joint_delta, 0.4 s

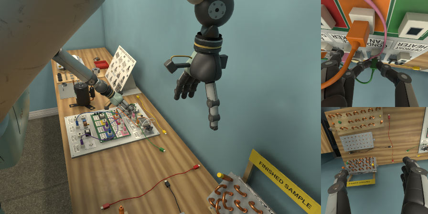R joints 141 20 -127 93 -72 46 65, 540 -147 522, 0 0 -100, 0 100 0, 126, tips 0 -75 145, 23 74 147, 0 74 147, -23 74 147. L joints 45 72 -97 67 4 9 6, 546 614 57, 67 -5 -74, -2 100 -8, 8, tips 0 12 142, 23 -78 145, 0 -13 146, -23 -78 145. Torso joints 926. Base. Camera 262 -539 807, 34 78 -53, 92 -38 5

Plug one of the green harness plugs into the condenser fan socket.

R502502501503500500500500 L518503497501467510484492t500462473i500500500m500556445r500500500 B500500500
